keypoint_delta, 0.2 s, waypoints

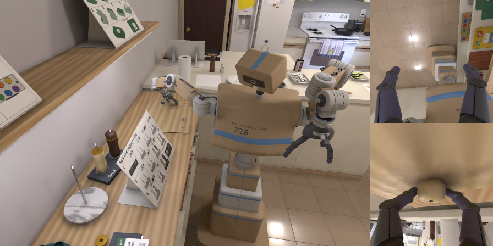R -91 872 1583, 33 81 48, -83 0 56, 52, tips 0 -34 146, 0 34 147. L 454 559 608, 0 100 0, -98 0 21, 126, tips 0 75 146, 0 -74 147. Base. Camera 902, 0 56 83, 100 -1 0

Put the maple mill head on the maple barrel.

R500500500486500509514500491t500519496i500473493 L500500500500500500500500500 B500500500
